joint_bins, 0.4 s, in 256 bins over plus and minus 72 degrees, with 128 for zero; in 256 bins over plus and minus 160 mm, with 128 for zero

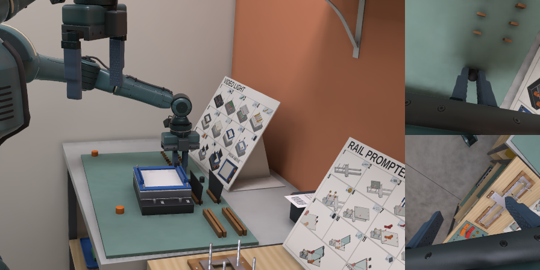R joints 143 59 -103 109 -53 112 -100, 333 -270 444, 0 0 -100, 43 90 0, 110. L joints 66 60 -82 57 86 -71 -80, 498 521 23, 2 1 -100, 98 22 2, 16. Torso joints 437. Base. Camera 431 -1147 620, 8 96 -28, 100 -7 4

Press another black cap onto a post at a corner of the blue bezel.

128 128 128 128 128 128 128 255 129 131 128 133 127 126 131 0 128 128 128 128
